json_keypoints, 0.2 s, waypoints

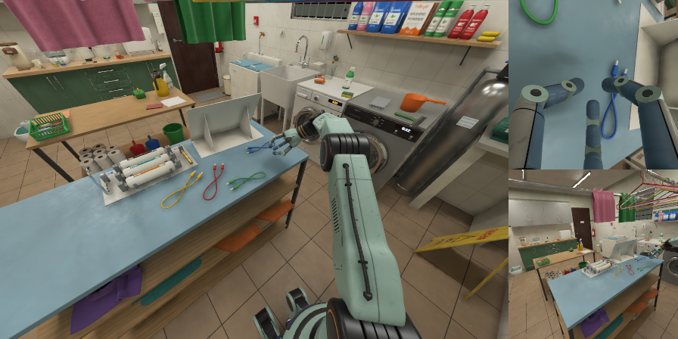R 637 -224 81, 40 63 -67, 91 -20 35, 26, tips 0 -21 146, 18 10 147, -18 10 147. Base. Head -26 44. Camera 49 175 612, 65 -31 -69, -44 -90 0
{"arm": {"points": [589.8, -299.4, 161.2, 616.3, -219.1, 73.0, 658.4, -228.3, 89.3], "thumb": [0.0, -21.3, 146.5], "index": [18.3, 10.1, 146.6], "middle": [-18.3, 10.2, 146.6]}, "base": [0.0, 0.0, 0.000], "head": [-0.450, 0.768]}

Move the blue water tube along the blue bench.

{"arm": {"points": [590.1, -299.6, 160.9, 616.4, -219.2, 72.7, 658.8, -228.5, 89.0], "thumb": [0.0, -21.4, 146.6], "index": [18.6, 10.2, 146.7], "middle": [-18.6, 10.3, 146.7]}, "base": [23.2, -29.6, 0.045], "head": [-0.453, 0.768]}
